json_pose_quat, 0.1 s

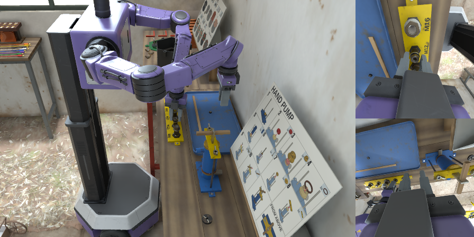R 526 -242 273, 0 0 -100, 9 -100 0, 26. L 346 -84 62, 0 0 -100, -99 16 0, 28. Base. Camera 339 -1198 931, 1 79 -62, 100 0 2
{"right": {"position": [0.526, -0.242, 0.273], "rotation": [0.002, 0.999, 0.043, 0.002], "gripper": 0.026}, "left": {"position": [0.346, -0.084, 0.062], "rotation": [0.000, -0.648, 0.762, 0.002], "gripper": 0.028}, "base": [0.000, 0.000, 0.000]}

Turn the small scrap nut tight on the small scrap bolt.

{"left": {"rotation": [0.000, -0.858, 0.513, 0.002]}}
